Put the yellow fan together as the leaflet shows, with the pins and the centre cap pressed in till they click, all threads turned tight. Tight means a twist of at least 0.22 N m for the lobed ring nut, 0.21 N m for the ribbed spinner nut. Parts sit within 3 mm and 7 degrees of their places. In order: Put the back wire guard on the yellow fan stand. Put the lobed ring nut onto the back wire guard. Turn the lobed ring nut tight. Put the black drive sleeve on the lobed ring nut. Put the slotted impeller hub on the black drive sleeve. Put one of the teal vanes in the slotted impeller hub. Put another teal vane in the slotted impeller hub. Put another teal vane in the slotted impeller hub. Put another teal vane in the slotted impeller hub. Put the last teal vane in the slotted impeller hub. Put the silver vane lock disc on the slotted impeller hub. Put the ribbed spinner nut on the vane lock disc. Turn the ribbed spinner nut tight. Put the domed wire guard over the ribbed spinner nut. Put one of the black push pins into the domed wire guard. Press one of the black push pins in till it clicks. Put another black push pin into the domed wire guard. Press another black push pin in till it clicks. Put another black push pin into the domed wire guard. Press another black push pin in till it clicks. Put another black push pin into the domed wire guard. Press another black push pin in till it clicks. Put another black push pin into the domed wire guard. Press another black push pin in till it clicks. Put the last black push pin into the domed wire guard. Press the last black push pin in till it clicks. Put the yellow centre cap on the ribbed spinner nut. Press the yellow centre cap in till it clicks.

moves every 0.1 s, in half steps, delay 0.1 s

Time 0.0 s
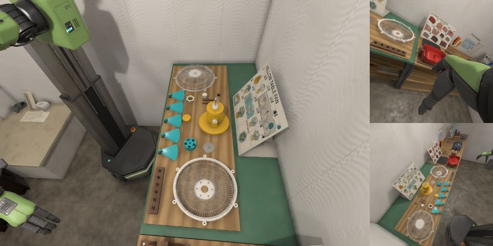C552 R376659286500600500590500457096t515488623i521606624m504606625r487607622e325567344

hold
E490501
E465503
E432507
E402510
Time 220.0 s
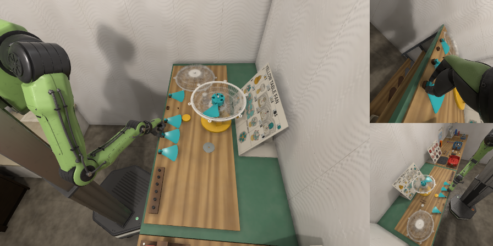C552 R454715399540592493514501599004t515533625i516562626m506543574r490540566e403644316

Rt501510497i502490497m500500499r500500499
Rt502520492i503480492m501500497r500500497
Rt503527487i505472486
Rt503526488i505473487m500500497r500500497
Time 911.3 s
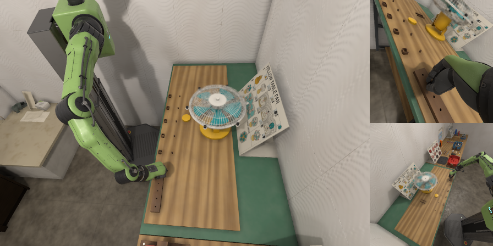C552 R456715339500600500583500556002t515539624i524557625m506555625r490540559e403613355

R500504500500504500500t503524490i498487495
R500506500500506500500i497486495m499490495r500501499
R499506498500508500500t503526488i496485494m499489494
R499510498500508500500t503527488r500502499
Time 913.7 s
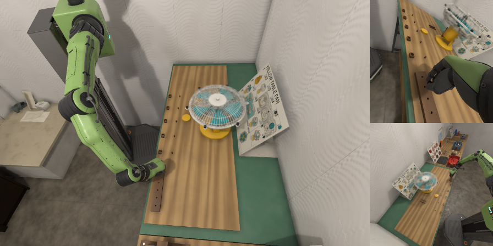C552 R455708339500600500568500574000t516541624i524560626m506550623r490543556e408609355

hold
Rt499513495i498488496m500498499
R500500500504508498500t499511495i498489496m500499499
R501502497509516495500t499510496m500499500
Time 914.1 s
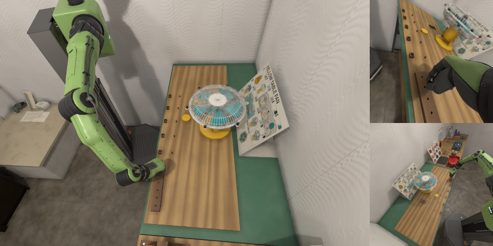C552 R455709339500600500568500573000t516541624i524560626m506550623r490543556e408609355

R499504498511520494500i497490496
R497506499511518494500t499509497i498491497m500499500
R497510499507516496500
R500512500504514498500
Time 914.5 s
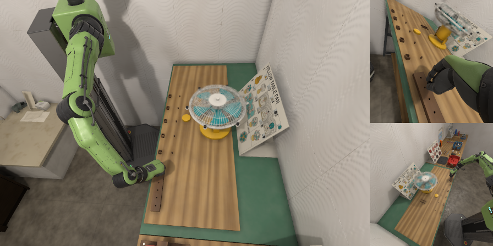C552 R455709339504600507576493564000t515541624i525560626m506550623r490543556e404613355

R500512500500510500500
R500510500500508500500t500509497i497491497
hold
R500502500
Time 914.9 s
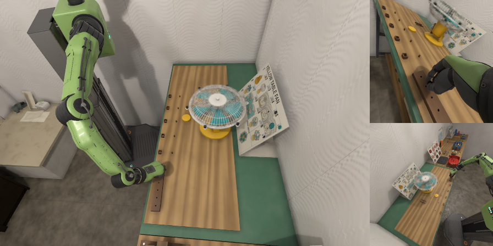C552 R455711339505600508581491558000t515541624i525559626m506550623r490543556e401615356

hold
hold
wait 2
R498502501500500500500
R498504501500502500500
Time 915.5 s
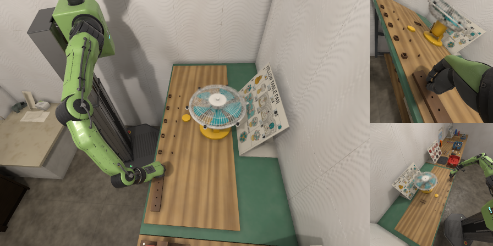C552 R455712339506600508582491557000t515541624i524560626m506550623r490543556e401615356

R498506501500504500500
R500506500500506500500
R500506500500506500500
R498506501500506500500
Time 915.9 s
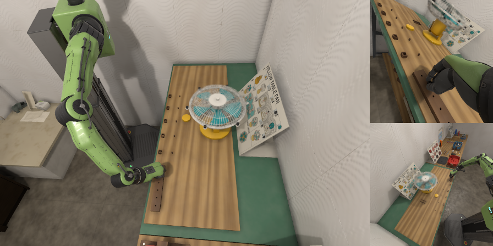C552 R455713339506600507584491554000t515541624i524560626m506550623r490543556e400616356

R498506501
R500504500500504500500
R500502500
hold
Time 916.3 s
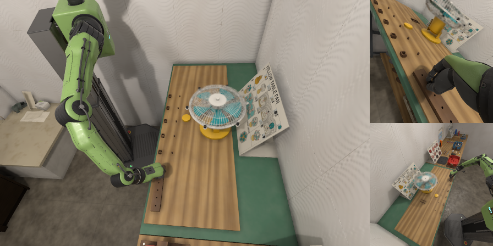C552 R455714339506600508585491551000t515541624i524560626m506550623r490543556e399617356

hold
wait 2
Rt500504499i499495499
Rt500499500i500499500
Rt500498500i500501500m500502500
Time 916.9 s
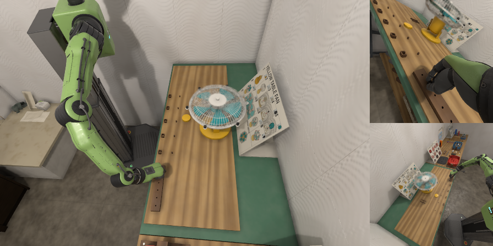C552 R455714339506600507585491551000t515540624i525560626m506550623r490543556e399617356

Rt500497499i500503499m500503500
Rt500497500i499504500m500505501
Rt500494500i499504499m500510501r500499502
Rm500512502r500499505
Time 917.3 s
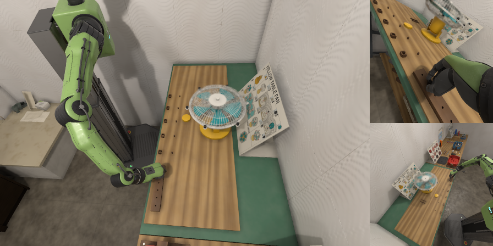C552 R455714339506600507585491551006t515537624i525565626m506552623r490543556e399617356

Rt500495501i499501499m501512503r500499505
Ri499499499m501510503r500499505
Ri499498499m501507502r500499505
R501498502496496502500i500496500m500499500r500499504
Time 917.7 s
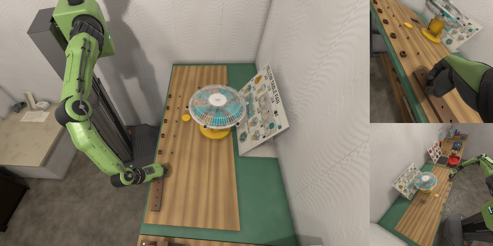C552 R455714339506600507585491551020t515531625i524566625m506566625r490542561e399617356

R504496503493490504500m500496500r500499504
R505494504490488508500
R504494507490486508500
R504496507492488507500
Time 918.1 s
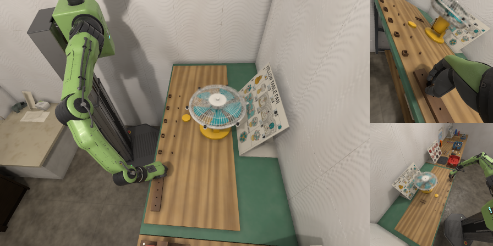C552 R455714339502600502582497558017t515531625i524563625m506563626r490541566e402614355

hold
R498500501
hold
hold
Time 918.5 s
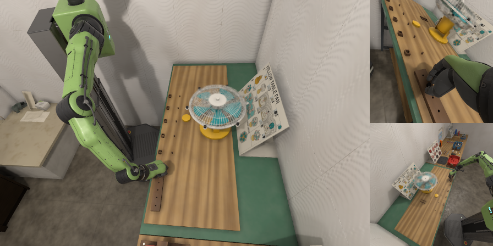C552 R455714340500600500579500561017t515531625i524562625m506563626r490541566e404611355

hold
Rt500506499i500496500m500495499
R502498499i500495500
Rt500506500i500495500m500495500
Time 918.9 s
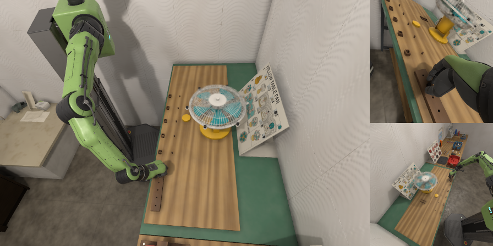C552 R455713340500600500579500561012t515533625i524561625m506560625r490541566e404612355

Rt500504500i500495500m500496500
R500500500t500504500i500495500m500496500
Rt499500500i500495500m500495500
Rt500505498i499497499m500498499
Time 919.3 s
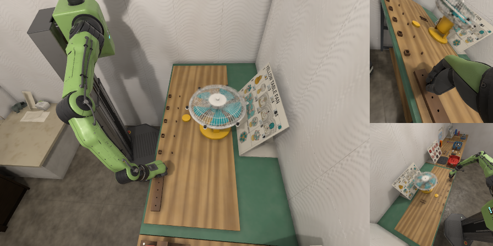C552 R456713339500600500579500561003t515537625i524556626m506556625r490540566e404611355

Rt501509497i499497498m500498498r500500498
Rt501511497i499497499m500497499r500500497
Rt501508498i499497499m500497499
Ri499496499
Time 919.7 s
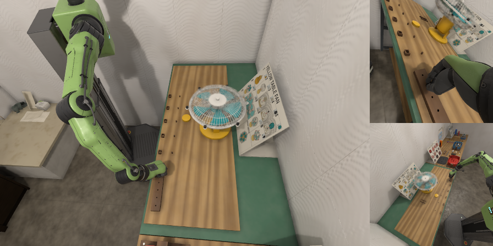C552 R456713339500600500579500561000t515540624i524555626m507555625r490541564e404611355

Rr500500499
hold
R499502498500502500500
hold
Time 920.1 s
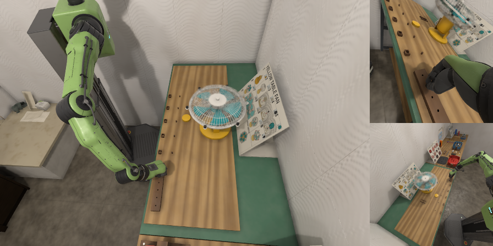C552 R456713339500600500579500561000t515543623i524554625m507554625r490541563e404611355

R499506498500506500500
R498508496500508500500
R497512495500510500500
R497514495500512500500
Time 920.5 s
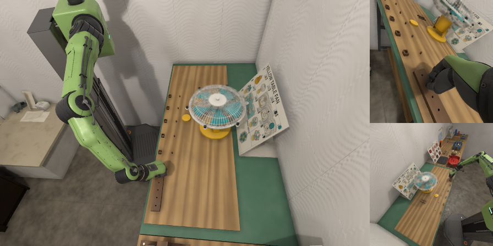C552 R456713339500600500582500557000t515543623i524554625m507554625r490541563e404612355

R497514495
R498516496498506501500
hold
hold
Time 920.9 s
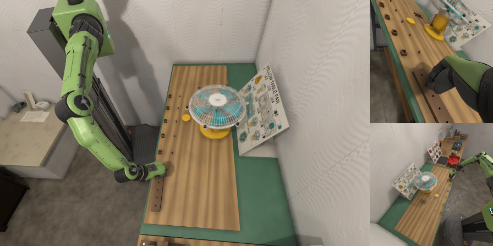C552 R456714339500600500585500553000t515544623i524555626m507554625r490541563e403613355

R497514499500498500500t500504499m499497499r500500499
R496512502500492500500t501505498i499495498m499496498
R495508503500490500500t501507498i498494498
R497504504500490500500
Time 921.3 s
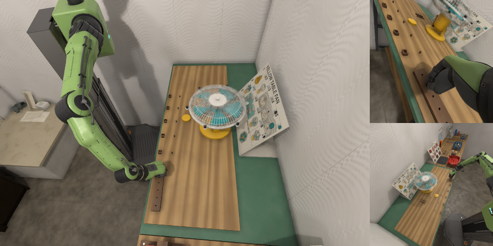C552 R456714339500600500583500555000t515544623i524554625m506554625r490541562e403612355

R497502504500492500500t501508498i498494498m500495498r500501499
R497502504500494500500
R497502504
Rt501509497r500500499
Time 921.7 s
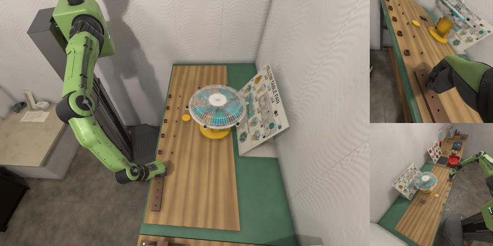C552 R456713339500600500579500561000t515544623i523554625m506553625r490541561e404612355

Rt501505498i499496499m500497499
Rt500504499m500498499
Rt500503499i500497499r500500501
Rt500501500i500499500m500499500
Rt500499500i500501500m500501500r500500501
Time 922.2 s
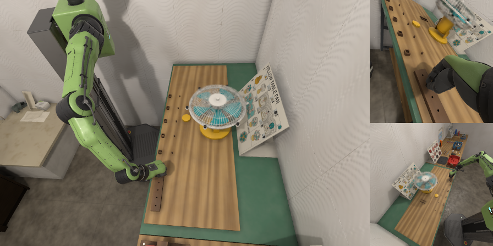C552 R456713339500600500579500561000t515543623i524554626m506553625r490541560e404612355

Rt500498500i499502500m500503500r500500499
Rt500496500i500504500m500504500r500500499
Rt500495500i500505500m500505500
Rt501489501i500508500m500507500r500499503
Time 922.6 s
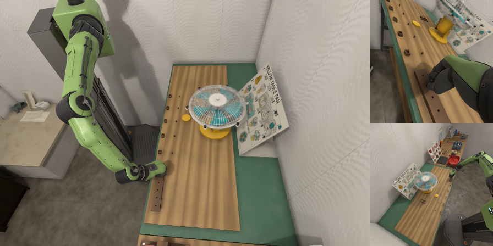C552 R455713340500600500579500561000t515543623i523555626m506555625r490541561e404612355

Rt501487502i500505500r500499504
Rt501486502r500499504
Rr500500503
Rt500499500
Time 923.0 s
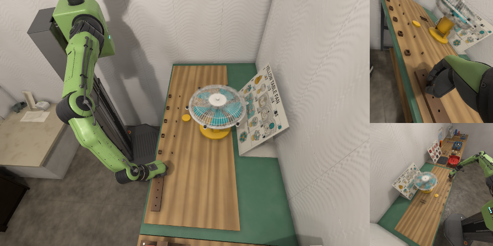C552 R455714340500600500579500561016t515531624i523562626m506562625r490540564e404612355

R502500499500504500500t500503500
R503502496500506500500
R501504497500508500500
R500506500500508500500
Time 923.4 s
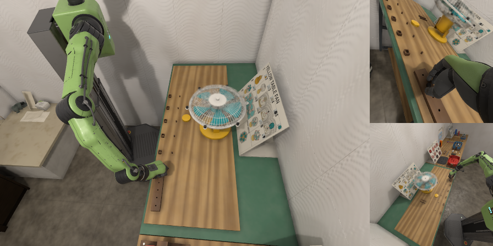C552 R456714339500600500581500559017t515530624i523562626m506562625r490540566e404612355

hold
hold
R500500500
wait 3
R498500501t499505500i500494500m500496501
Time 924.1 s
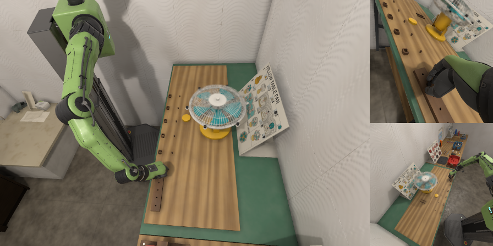C552 R456715339500600500583500556016t516531624i523562626m506562625r490540566e403613355

hold
Ri500494500m500496500
Rt500505500i500498500m500494500
Rt501500500i500499499m500494500
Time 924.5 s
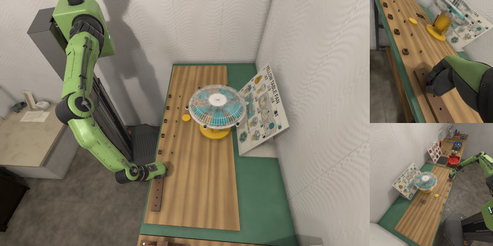C552 R455715339500600500583500556009t515535625i524558626m506559626r490540566e403613355

hold
Rt501504499i500496499m500499499
Rt500510497i499494498m500499498r500500499
Rt500511497i499494499m500499498r500500497
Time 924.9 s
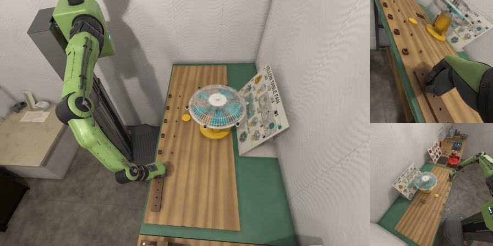C552 R456715339500600500583500556006t515535625i524558626m506555626r490540566e403613355

Rt500509497m500497498
Rt501507498r500500497
Ri499494498r500500497
hold
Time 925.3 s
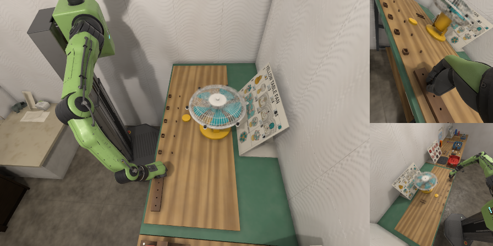C552 R455715339500600500583500556004t514537624i524557626m506555625r490540562e403613355

Rt502507498r500500497
Rt502508498i498494498r500500497
hold
R498496501500498500500r500501498
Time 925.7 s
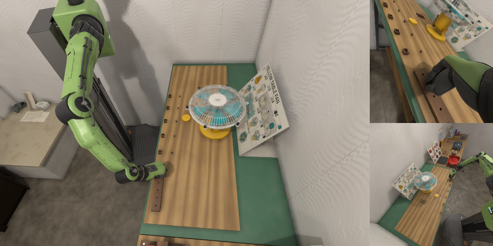C552 R455715339500600500583500556004t515537624i525557626m506555625r490541559e403613355

R498492501500494500500
R500488500498488501500t501509497
R501484502500484500500i499493498r499501499
R501480502500480500500
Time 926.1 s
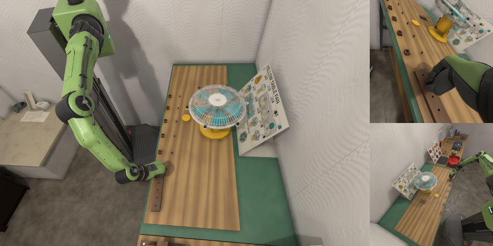C552 R455713339500600500579500561004t514537624i524557626m506555625r490542557e404611355

R500478500501478502500
R500480500501478502500t502509497i498493497m500496498r500501499
R500482500500482500500
R500488500500488500500t502510497i498493497
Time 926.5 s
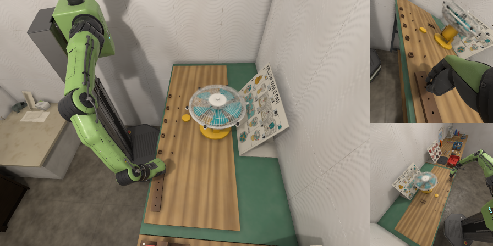C552 R455709339500600500569500573004t514537624i525557626m506555625r490543556e408609355

hold
R501498502
hold
R500500500
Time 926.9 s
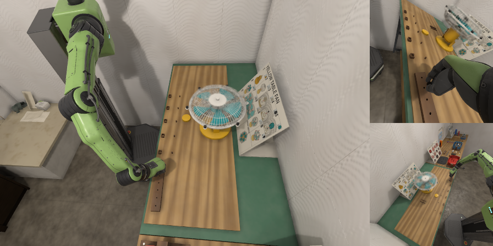C552 R455707339500600500566500575003t515537624i525557626m506555625r490543556e409608355

hold
R502500499
R516494496498500496500
R534488491494502494500
R558484484490508490500
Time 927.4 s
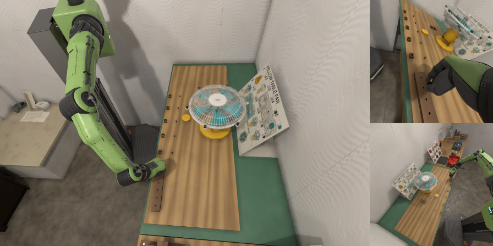C552 R457707339501600500566500575003t515537624i525557626m506555625r490543556e409608355

R575486482485516485500
R578490480483520482500
R568494483483522482500
R542498489489514488500
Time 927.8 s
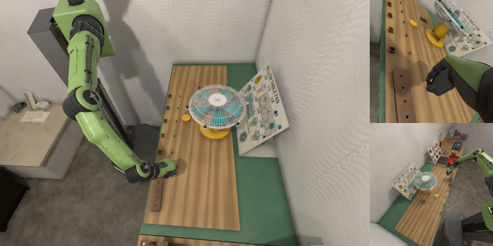C552 R471704335509599490573500568003t515537624i525557626m506555625r490543556e412608356

hold
hold
hold
hold
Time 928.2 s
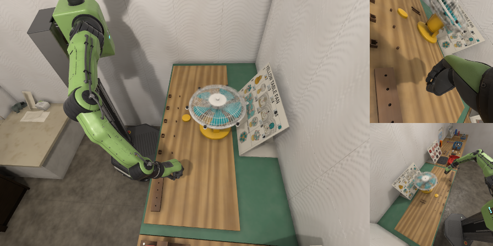C552 R477704333514598484577499564003t515537624i525557626m506555625r490543556e412608356

R509500500498506496500
R520500496495512491500
R535500492492518489500
R546498488490522485500
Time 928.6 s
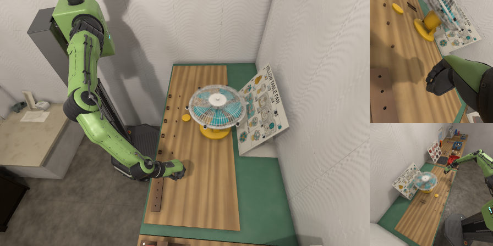C552 R479704333516597482580498560003t515537624i525557626m506555625r490543556e411609356

R552496487489526483500
R551496486489530483500t503510497i498492497m500497499
R548494487490532482500
R544492489490530482500
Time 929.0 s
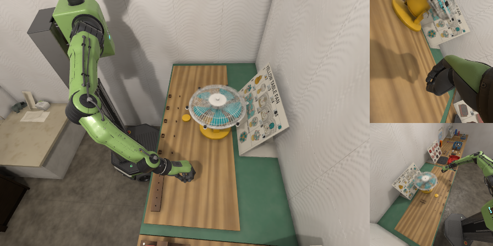C552 R489703329522593471589493544004t515537624i525557626m506555625r490543556e410612356

R543490490493530483500
R540488490493532483500
R538486491496534484500
R536484494497534486500
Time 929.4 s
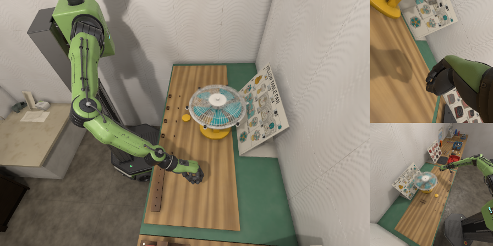C552 R498701327525588460596483523004t515537624i525557626m507555625r490543556e409618357

R534482495497532486500
R531482494499532487500
R528482494501534486500
R528480496502534487500
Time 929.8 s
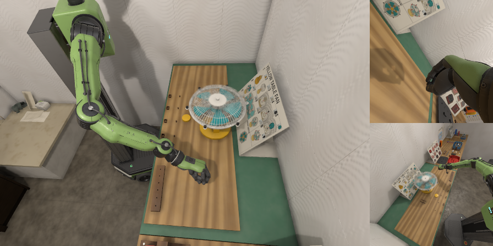C552 R506697325523585453596472496004t515537624i525557626m507555625r490543556e409625359

R526480497502534487500
R526478497503534489500
R524476498506534490500
R521474497506534490500
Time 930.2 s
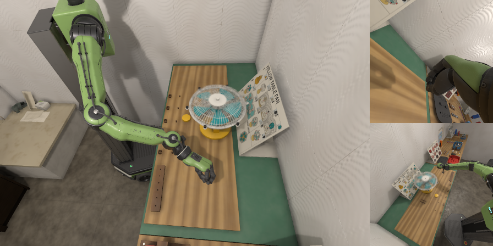C552 R511693324518585450589465472004t515537624i525557626m507555625r490543556e412632363

R521472497507534492500
R520472498509534491500
R516472500511534492500
R514470501510534492500
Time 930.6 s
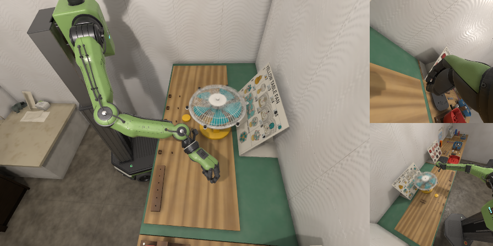C552 R515688324511587452576462448004t515537624i525557626m507555625r490543556e418637368

R513470502511532494500
R511470503513532495500
R509468504515534494500
R509468504515532494500
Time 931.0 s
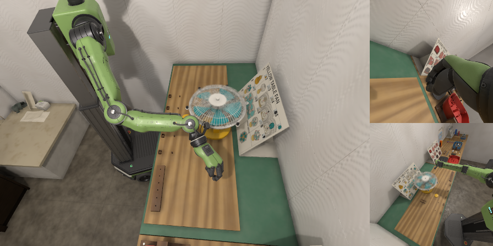C552 R518682325505590457562464430004t515537624i525557626m507555625r490543556e426640373

R508468507516530496500
R506466506517532498500
R505466509519532497500
R503464510519530497500
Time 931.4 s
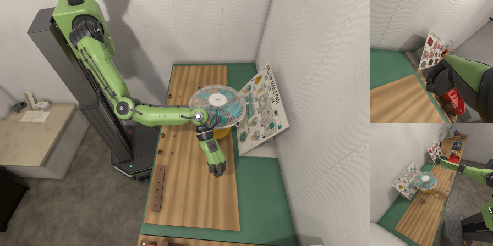C552 R519675326498596471539474412004t515537624i525557626m507555625r490543556e436638377

R503462510521528497500
R501462511521528497500
R501462513523528496500
R499462514524528498500
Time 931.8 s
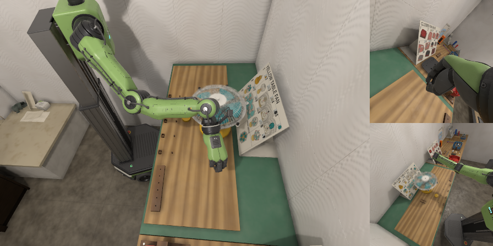C552 R520667329496599487519488403004t515537624i525557626m507555625r490543556e445633381

R499462514524524498500
R499466514521522497500
R497472511515516499500
R498482508512510500500
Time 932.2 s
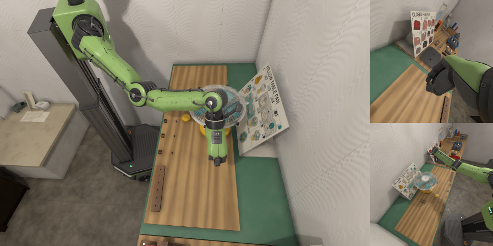C552 R520660333497600504501504400004t515537624i525557626m507555625r490543556e453625384

R497490504
hold
hold
hold
hold
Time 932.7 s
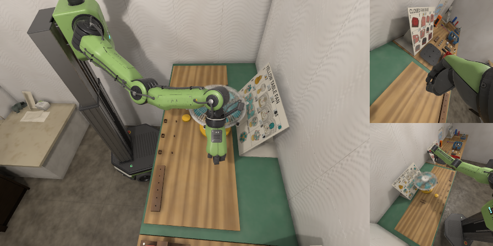C552 R520658334496600508498508400004t515537624i525557626m507555625r490543556e454622384

R500500500
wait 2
B500500503
B500500514
B500500530
R503500505 B500500546
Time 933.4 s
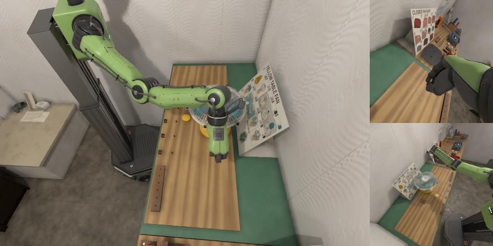C552 R521658335496600508500508400004t515537624i525557626m507555625r490543556e456622386

B500500558
R502500505 B500500566
B500500571
R499498503 B500500572
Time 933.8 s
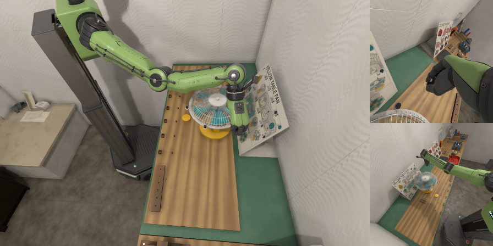C552 R545658368495600507518508402004t515537624i525557626m507555625r490543556e469622401

B500500568
B500500561
B500500550
R500500496 B500500537
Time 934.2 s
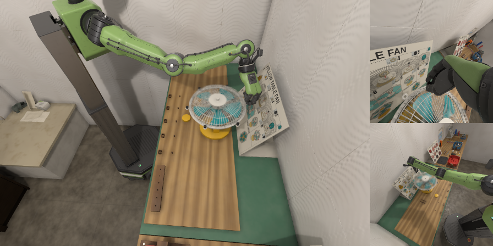C552 R562658405494600506537508407004t515537624i525557626m507555625r490543556e481623424

B500500522
R500498494
hold
hold
